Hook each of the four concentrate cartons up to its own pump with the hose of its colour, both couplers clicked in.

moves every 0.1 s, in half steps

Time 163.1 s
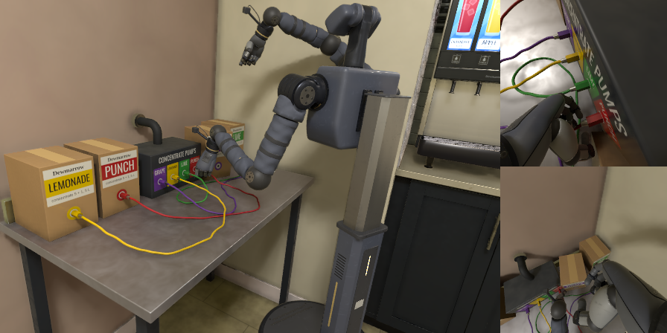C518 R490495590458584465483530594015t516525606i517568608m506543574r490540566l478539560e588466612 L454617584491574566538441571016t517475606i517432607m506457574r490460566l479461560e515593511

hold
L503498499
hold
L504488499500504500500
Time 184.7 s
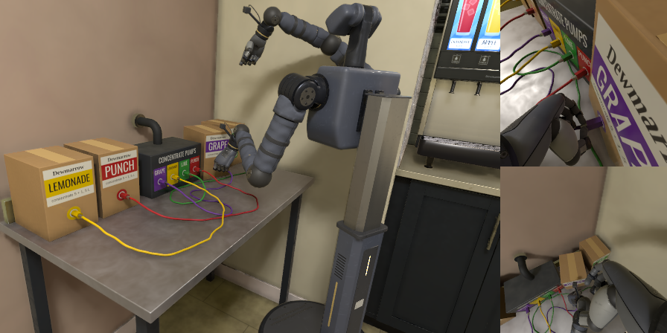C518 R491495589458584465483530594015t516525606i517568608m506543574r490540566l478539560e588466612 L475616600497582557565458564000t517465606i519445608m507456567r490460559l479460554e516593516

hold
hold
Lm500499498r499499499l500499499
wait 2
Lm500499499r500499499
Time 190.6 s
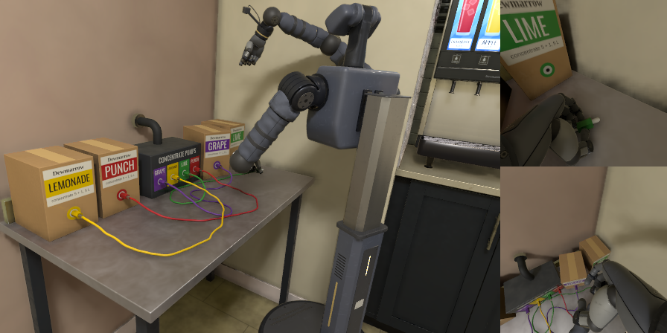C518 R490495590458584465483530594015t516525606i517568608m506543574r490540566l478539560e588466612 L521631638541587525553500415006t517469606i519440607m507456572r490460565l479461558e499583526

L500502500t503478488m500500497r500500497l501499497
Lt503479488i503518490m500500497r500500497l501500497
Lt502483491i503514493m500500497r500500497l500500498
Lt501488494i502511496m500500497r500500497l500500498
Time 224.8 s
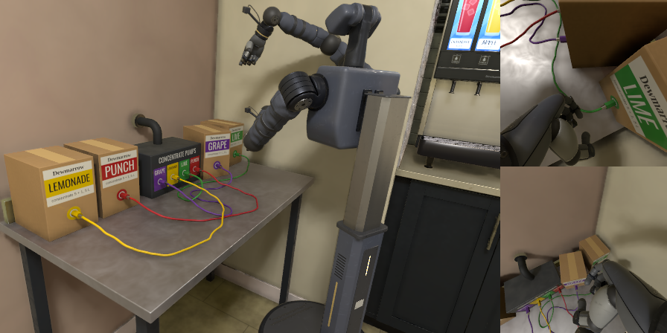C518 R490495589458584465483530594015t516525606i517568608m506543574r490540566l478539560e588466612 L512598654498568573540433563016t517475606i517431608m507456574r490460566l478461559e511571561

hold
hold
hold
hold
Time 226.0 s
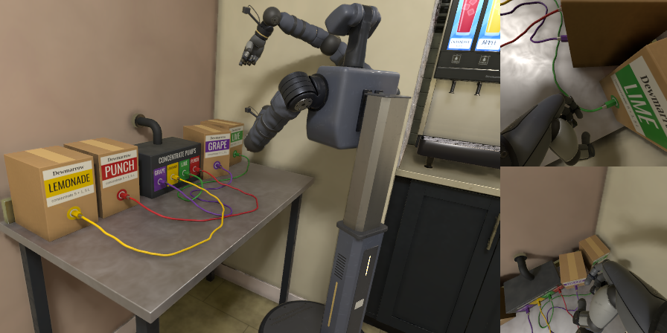C518 R490495590458584465483530594015t516525606i517568608m506543574r490540566l478539560e588466612 L512598654498568574540433563016t517475606i517431608m507456574r490460566l478461559e511571560

hold
hold
hold
hold
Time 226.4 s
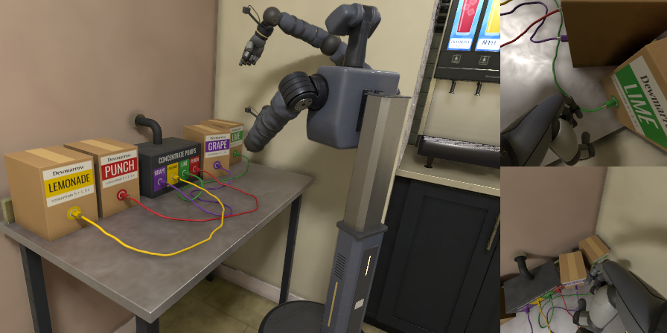C518 R490495590458584465483530594015t516525606i517568608m506543574r490540566l478539560e588466612 L512598654498568574540433563016t517475606i517431608m507456574r490460566l478461559e511571560

done
